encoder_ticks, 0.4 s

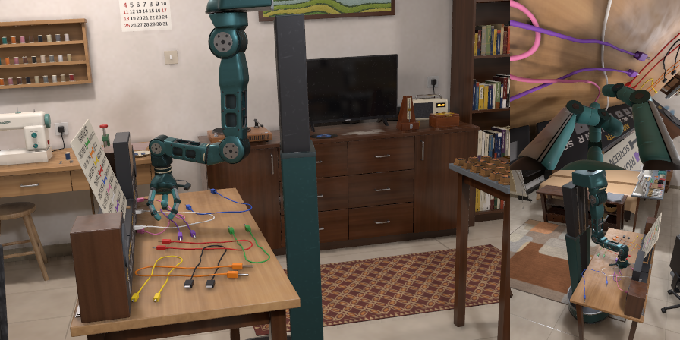R joints 13 -5 106 -6 -98 -111, 349 -11 41, -7 57 -82, -10 81 57, 32, tips 0 29 106, 19 11 152, -19 11 153. Torso joints 767. Base. Camera -52 1838 628, 5 -97 -23, -100 -4 -5
2195,1990,3252,1982,936,789,32,0,29,106,19,11,152,-19,11,153,767,0,0,2048

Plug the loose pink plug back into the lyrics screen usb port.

2200,1982,3226,1983,969,791,31,0,29,106,19,11,152,-19,11,153,767,0,0,2048
